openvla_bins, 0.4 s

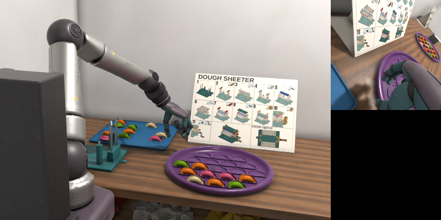R 40 89 1364, -4 96 28, 98 -1 18, 40, tips 15 19 124, 24 74 125, 6 74 125, -10 40 66, -21 39 59. Base. Camera 547, 3 -96 -28

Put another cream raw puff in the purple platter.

112 117 165 131 40 102 105 128 128 128 128 128 128 128 128 128 128 128 128 128 128 128 128 128 128
